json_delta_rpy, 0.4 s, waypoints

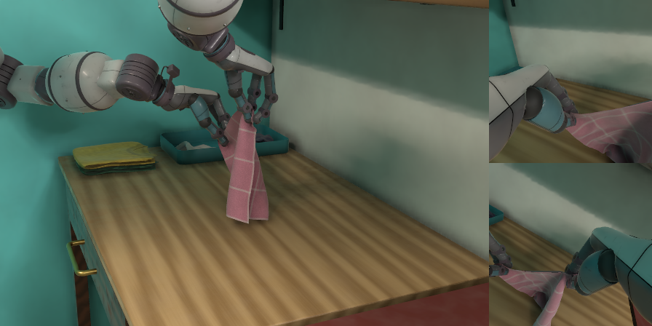R 693 47 250, 11 16 -98, 98 17 14, 0, tips 17 53 153, 30 60 154, 5 66 155. L 681 199 157, 48 -34 -81, -74 -66 -16, 0, tips 19 -52 153, 29 -63 154, 9 -64 156. Base. Camera 288 -1158 543, 30 91 -30, 95 -31 1

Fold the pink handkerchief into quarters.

{"right": {"position": {"x": -0.2, "y": -0.1, "z": 0.3}, "rotation": {"roll": 0.0, "pitch": 0.0, "yaw": 0.1}, "thumb": {"thumb_x": 9.3, "thumb_y": 35.8, "thumb_z": -17.4}, "index": {"index_x": -2.4, "index_y": -24.0, "index_z": -12.1}, "middle": {"middle_x": 1.3, "middle_y": -13.0, "middle_z": -6.3}}, "left": {"position": {"x": 1.7, "y": 13.2, "z": 32.8}, "rotation": {"roll": 9.1, "pitch": 7.8, "yaw": -14.5}, "thumb": {"thumb_x": 7.1, "thumb_y": -36.7, "thumb_z": -17.9}, "index": {"index_x": -0.4, "index_y": 23.5, "index_z": -11.9}, "middle": {"middle_x": -2.1, "middle_y": 16.6, "middle_z": -8.4}}, "base": {"forward": 0.0, "left": 0.1, "turn_left": 0.0}}
